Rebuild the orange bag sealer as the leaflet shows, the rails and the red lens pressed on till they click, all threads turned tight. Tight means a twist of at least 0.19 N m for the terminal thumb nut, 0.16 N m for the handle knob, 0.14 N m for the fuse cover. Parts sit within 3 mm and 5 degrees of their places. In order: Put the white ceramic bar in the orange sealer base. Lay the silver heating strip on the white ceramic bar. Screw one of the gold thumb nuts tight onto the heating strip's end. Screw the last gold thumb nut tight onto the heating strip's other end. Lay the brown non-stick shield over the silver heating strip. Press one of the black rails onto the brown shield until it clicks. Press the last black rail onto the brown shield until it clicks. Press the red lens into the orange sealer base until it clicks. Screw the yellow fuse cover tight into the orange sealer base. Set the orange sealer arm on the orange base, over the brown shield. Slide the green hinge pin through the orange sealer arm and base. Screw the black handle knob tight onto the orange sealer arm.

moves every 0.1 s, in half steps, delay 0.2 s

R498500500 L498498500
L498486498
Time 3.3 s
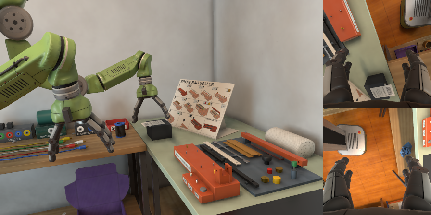C513 R445561418506598520599492507126t518426647i518574647m482574647r482426647e369527403 L485576544510599488401511510126t518574647i518426647m482426647r482574647e411532520

R498498498 L498468498
L494458483
L487460465
L484470454
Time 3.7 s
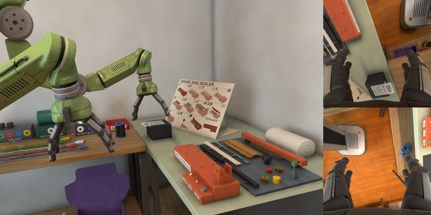C513 R446561418506598520599492507126t518426647i518574647m482574647r482426647e370527403 L485571544510599488401511510126t518574647i518426647m482426647r482574647e412531520

L484480454
L489490469
R498500500 L495498487
L498500498
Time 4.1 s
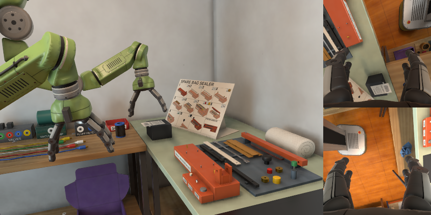C513 R445561417506598520599492507126t518426647i518574647m482574647r482426647e370527403 L482566535510599488401511510126t518574647i518426647m482426647r482574647e409530516

hold
hold
hold
hold
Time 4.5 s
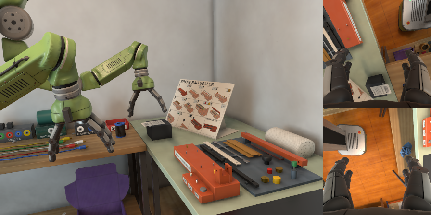C513 R445561418506598520599492507126t518426647i518574647m482574647r482426647e370527403 L482566534509599488401511510126t518574647i518426647m482426647r482574647e408530515

L494496497
hold
hold
hold
hold
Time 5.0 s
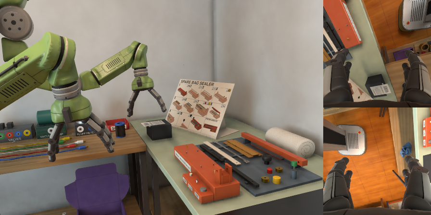C513 R445561418506598520599492507126t518426647i518574647m482574647r482426647e370527403 L482565534509599488401511510126t518574647i518426647m482426647r482574647e408530515

B504500501
B510500503
B516499505
B522499507
B528499508
